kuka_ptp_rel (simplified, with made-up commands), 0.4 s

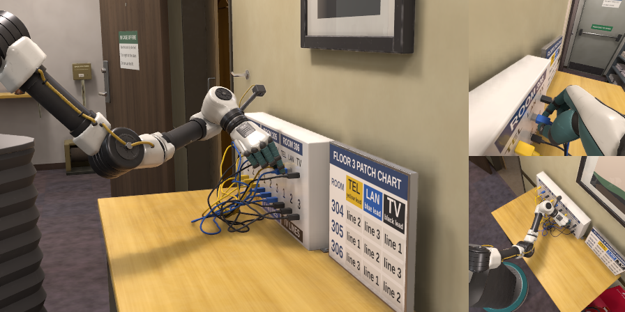R joints 27 28 72 -28 -100 124, 452 -595 171, 31 -43 -85, -69 -71 11, 3, tips 16 34 124, 16 59 126, 7 45 62, -10 43 56, -22 42 50. Torso joints 444. Base. Camera -886 -1275 496, 84 50 -19, 51 -86 -2

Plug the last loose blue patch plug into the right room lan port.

PTP_REL {A1 3.46, A2 -0.70, A3 -5.24, A4 -1.31, A5 0.55, A6 1.10}
GRIP(0.0)
SET_thumb({thumb_x 0.4, thumb_y 6.8, thumb_z -3.2})
SET_index({index_x 1.3, index_y -7.4, index_z -4.2})
SET_base({forward -0.2, left 0.2, turn_left -0.02})
